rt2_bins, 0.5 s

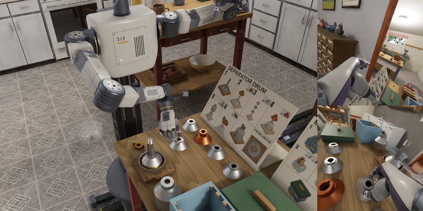R 431 68 35, 25 28 -93, 77 -63 2, 24, tips 15 20 125, 15 74 125, 7 43 74, -10 40 66, -21 39 60. L 390 330 556, 78 -35 -53, -53 -81 -24, 96, tips 15 12 123, 21 -106 124, 4 -106 125, -13 -107 122, -28 -104 102. Camera 1282 -403 913, -74 33 -58, 44 90 -5

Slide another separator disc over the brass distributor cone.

0 128 128 128 128 128 128 242 128 133 127 128 124 127 128 128 124 128 128 124 128 129 125 128 128 128 128 128 128 0 128 128 128 128 128 128 128 128 128 128 128 128 128 128 128
